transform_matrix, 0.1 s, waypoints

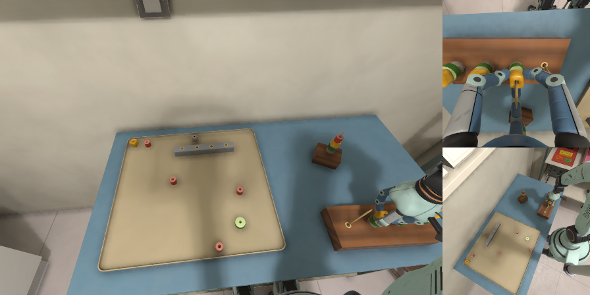R 189 -272 917, 0 1 -100, 55 84 0, 27, tips 0 -20 147, 19 11 147, -19 11 146. Base. Camera 50 201 1469, 61 -7 -79, -11 -99 0
matrix: -0.836 0.549 -0.003 0.189 0.549 0.836 0.007 -0.272 0.007 0.004 -1.000 0.917; gripper: 0.027; thumb: 0.000 -0.020 0.147; index: 0.019 0.011 0.147; middle: -0.019 0.011 0.146
base: 0.000 0.000 0.000

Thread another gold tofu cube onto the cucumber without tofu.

matrix: -0.836 0.549 -0.002 0.189 0.549 0.836 0.005 -0.272 0.004 0.003 -1.000 0.914; gripper: 0.035; thumb: 0.000 -0.025 0.147; index: 0.023 0.014 0.147; middle: -0.024 0.013 0.146
base: 0.000 0.001 0.000
